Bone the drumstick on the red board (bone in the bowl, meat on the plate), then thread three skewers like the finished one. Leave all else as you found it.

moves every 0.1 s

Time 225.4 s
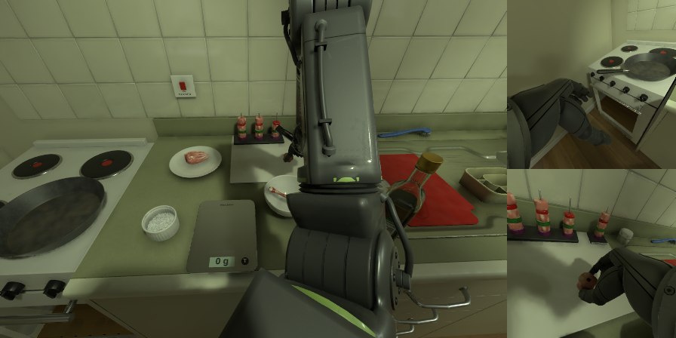C540 R535603400466591521554501584016t513519604i513558605m505536557r492534552l483533547e527501336 L379570224517588544593500463072t513503604i518418605m504418605r489418602l477417589e425551130 E442540

R495463548500507500500m500500497r500500498l500500498
R494467553501508500500
R494469553501509500500m500500498r500500498l500500498
R494469553501509500500
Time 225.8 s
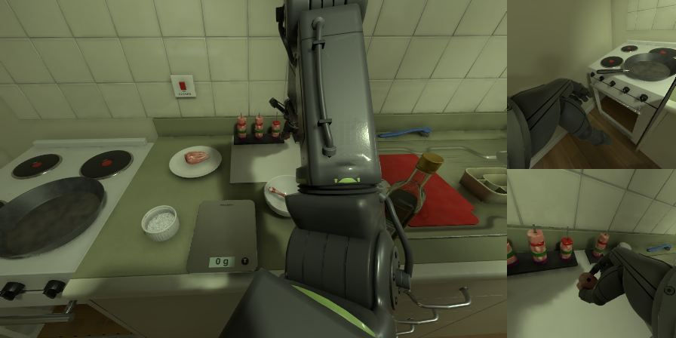C540 R533593416468592524561501579016t513519604i513558605m505536555r492534550l482533545e525500335 L379570224517588544593500463072t513503604i518418605m504418605r489418602l477417589e425551130 E442540

R494469553501509500500m500501498r499501498
R494469553501509500500
R494472554501508500500
R493481556501506500500e494537526
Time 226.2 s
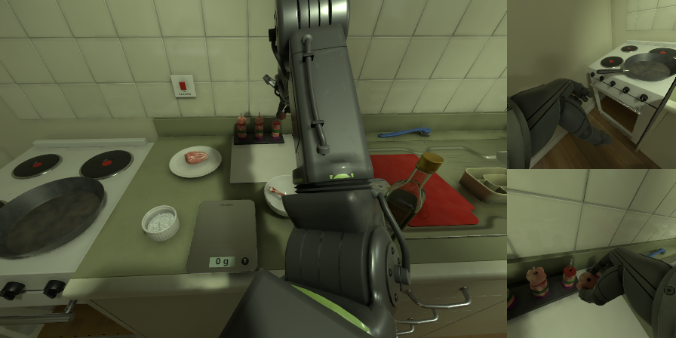C540 R530581438471592527570501572016t513519604i513558605m505537553r491534548l482533544e523506340 L379570224517588544593500463072t513503604i518418605m504418605r489418602l477417589e425551130 E442540

R494491555501504500500r500501499l500501499
R495501545
R498507531
R500507516
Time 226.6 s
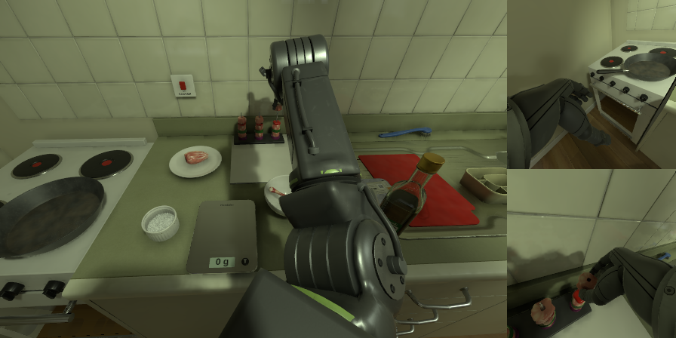C540 R528581452472592528571501570016t513519604i513558605m505537553r491535548l482534543e523521349 L379570224517588544593500463072t513503604i518418605m504418605r489418602l477417589e425551129 E442540

hold
hold
hold
hold
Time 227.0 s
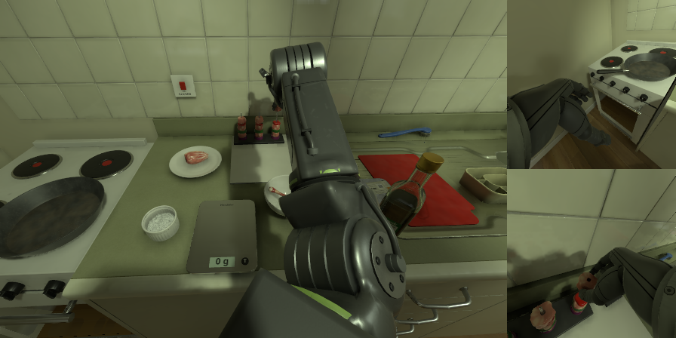C540 R528582453471591529571500570016t513519604i513558605m505537553r491535548l482534543e523524351 L379570224517588544593500463072t513503604i518418605m504418605r489418602l477417589e425551129 E442540

R501500498
R502501496
R502503496
R501507497
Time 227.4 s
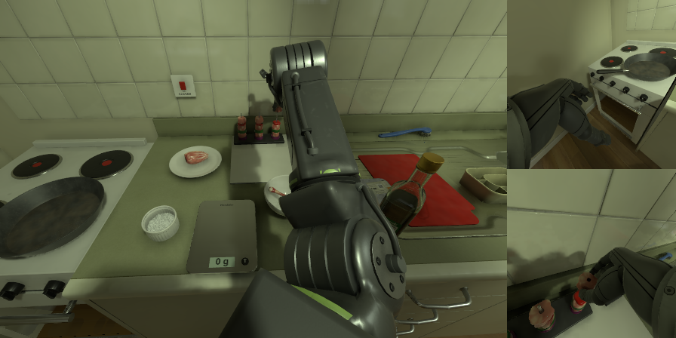C540 R529583453472591529571500570016t513519604i513558605m505537553r491535548l482534543e523523350 L379570224517588544593500463072t513503604i518418605m504418605r489418602l477417589e425551129 E442540

R500516498
R500524499
R501527499
R501525499
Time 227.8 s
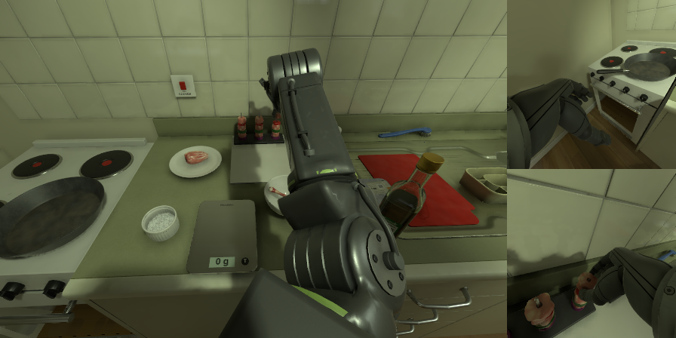C540 R529591453472591529571500570016t513519604i513558605m505537553r491535548l482534543e523527351 L379570224517588544593500463072t513503604i518418605m504418605r489418602l477417589e425551129 E442540

R501516499
R501507498
R501501498
hold
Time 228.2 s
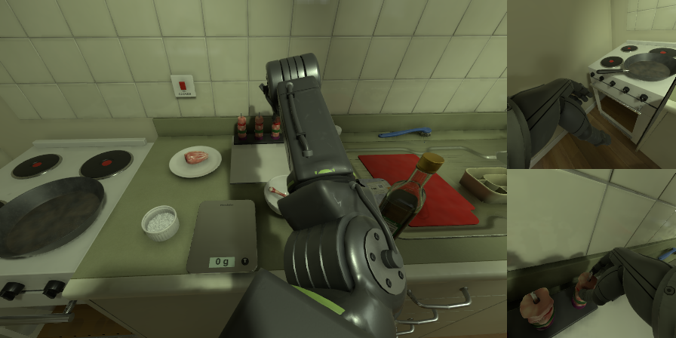C540 R529594452471591529571500570016t513519604i513558605m505537553r491535548l482534543e522529352 L379570224517588544593500463072t513503604i518418605m504418605r489418602l477417589e425551129 E442540

hold
Rt500509498i501491498r500501499l500501500
R500500499t500503500i500497500r500501500l500501500
Rt500499500i500501500r500499500l500499500
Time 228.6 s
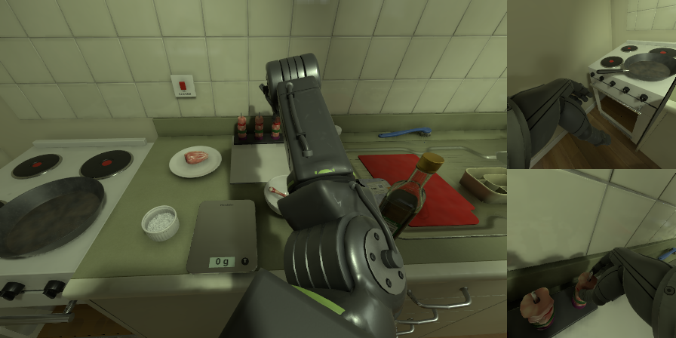C540 R529594452472591529571500570017t513518604i513559605m505537553r492536547l482535543e522529352 L379570224517588544593500463072t513503604i518418605m504418605r489418602l477417589e425551129 E442540

R502498498t500499500i500501500r500499500l500499500
R509496490t500498500i500501500
R517493479t500498500i500502500
R519490464t500495500i500506500m500500501r500500501l501500501
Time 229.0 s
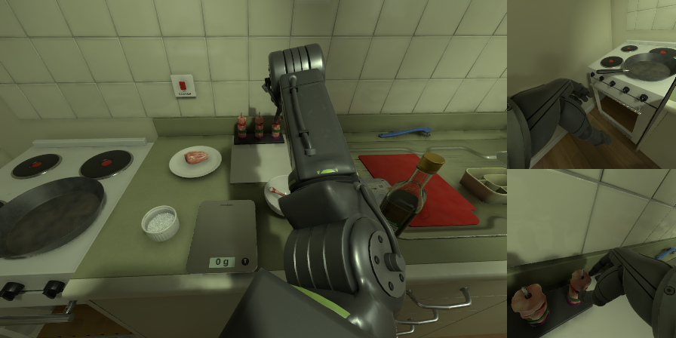C540 R532593448471591529571500570021t513516604i512561605m505537553r492535547l481534543e523525350 L379570224517588544593500463072t513503604i518418605m504418605r489418602l477417589e425551129 E442540

R518488451t500490500i500511500m500499505r500499503
R514487441t500488500i500513500m500498506l501499504
R511487436499501500500m500499506r500499505l500499503
R510487435m500500505
